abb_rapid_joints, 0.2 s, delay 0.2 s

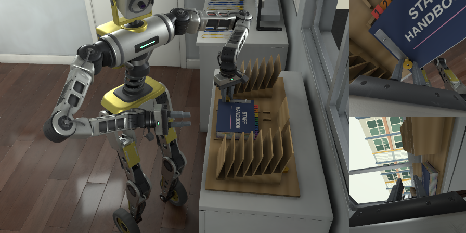R joints 66 55 -117 134 -64 -48 23, 373 -45 1021, 70 71 -1, 6 -7 -100, 30. L joints 67 66 -79 130 -103 89 49, 325 238 949, 0 1 -100, -25 -97 0, 24. Torso joints 468. Base. Camera 1175 -778 1894, -60 51 -62, 67 74 -5
T_ROB_R: MoveAbsJ [66.5,55.3,-117.3,133.6,-63.8,-48.4,23.2], vmax, fine, tool0;
T_ROB_R: g_MoveTo 29.9;
T_ROB_L: MoveAbsJ [67.1,65.8,-79.0,130.2,-103.5,88.7,49.2], vmax, fine, tool0;
T_ROB_L: g_MoveTo 23.7;
Set_torso [467.8];
Set_base [0.0,0.0,0.0];

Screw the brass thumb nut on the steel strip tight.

T_ROB_R: MoveAbsJ [66.4,55.3,-117.3,133.5,-64.0,-48.4,23.3], vmax, fine, tool0;
T_ROB_L: MoveAbsJ [68.6,66.2,-80.8,130.5,-103.4,87.4,-0.8], vmax, fine, tool0;
T_ROB_L: g_MoveTo 0.0;
